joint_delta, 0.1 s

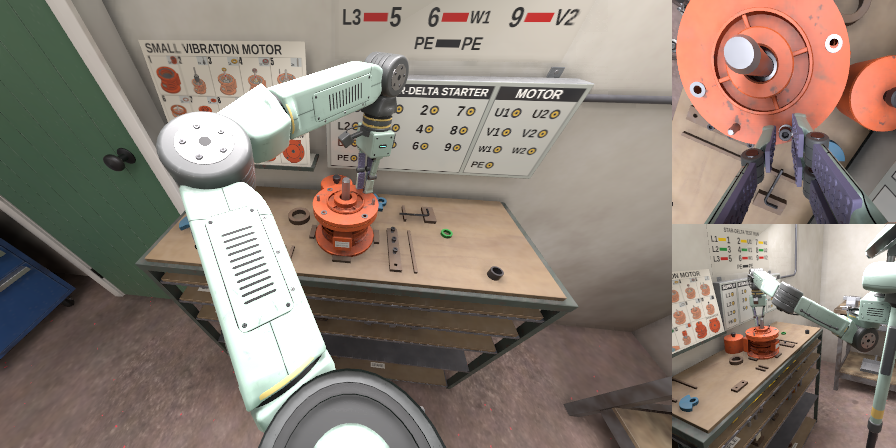R joints -46 119 87 84 62 99 -158, 750 8 162, -5 4 -100, 88 48 -2, 16. Torso joints 620. Base. Head 9 43. Camera 238 13 495, 72 11 -68, 15 -99 0

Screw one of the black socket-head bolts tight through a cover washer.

R500499499500501501509500
